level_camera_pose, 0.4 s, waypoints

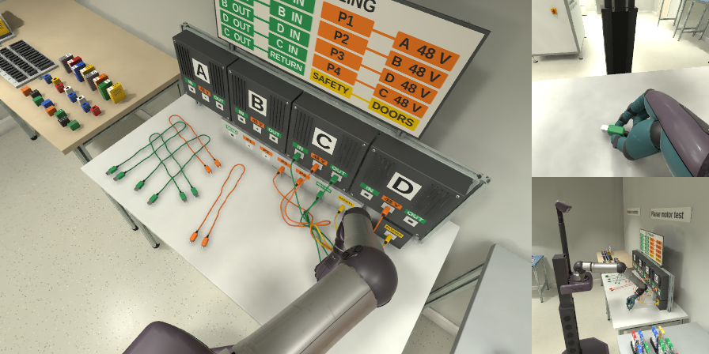R 229 940 220, 25 82 -52, -90 0 -43, 1, tips 13 36 123, 16 58 125, 6 45 62, -10 42 56, -22 42 51. Base. Camera 1760, 2 83 56, 100 -3 0
R557735305525582448410500457001t500500500i500500500m500500500r500500500l500500500 B500500500

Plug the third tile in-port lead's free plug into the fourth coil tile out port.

R563717311536582456415509447000t505524490i505476490
